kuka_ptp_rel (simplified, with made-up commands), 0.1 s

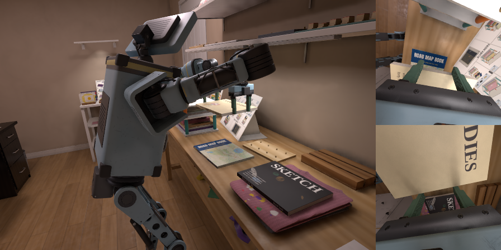R joints 131 35 -106 103 107 -87 -22, 463 -165 266, -1 -5 -100, 100 -5 -1, 70. L joints 111 30 -81 99 93 -103 -24, 479 134 263, 1 5 -100, 100 -5 1, 70. Torso joints 471. Base. Camera -192 -950 535, 40 86 -31, 89 -44 -7

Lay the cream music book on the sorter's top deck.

R: PTP_REL {A1 0.05, A2 0.08, A3 0.02, A4 0.17, A5 0.00, A6 0.01, A7 0.09}
R: GRIP(69.9)
L: PTP_REL {A1 0.03, A2 0.03, A3 0.02, A4 0.15, A5 0.03, A6 -0.02, A7 0.12}
L: GRIP(70.5)
SET_base({forward 0.1, left 16.9, turn_left 0.84})
